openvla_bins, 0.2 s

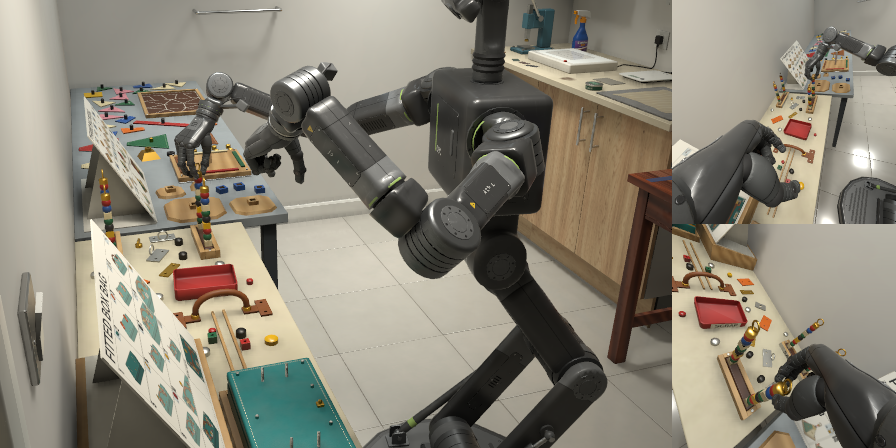R -352 -133 1881, -1 91 40, -62 31 -72, 16, tips 15 31 125, 24 61 126, 6 63 126, -10 40 66, -21 39 59. L -92 -90 1312, 22 71 66, 84 20 -50, 29, tips 15 -16 124, 15 -78 125, 6 -44 74, -10 -41 66, -22 -39 59. Base. Camera 826, 1 -91 -41

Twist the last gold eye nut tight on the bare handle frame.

128 128 128 128 129 128 1 129 135 125 128 127 127 128 125 127 128 128 127 128 128 128 128 128 128 128 128 128 78 128 128 128 128 128 128 128 128 128 128 128 128 128 128 128 128 128 128
